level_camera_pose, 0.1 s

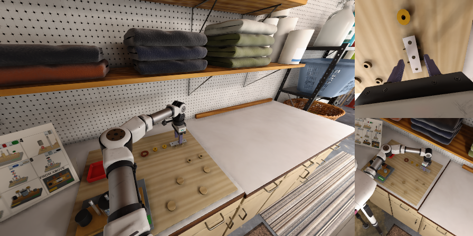R 6 504 588, 0 100 0, -40 0 92, 52. Base. Camera 556, 0 51 86, 100 0 0
R502626397500600500460500592052 B500500500

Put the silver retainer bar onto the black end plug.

R502630397500600500460500592052
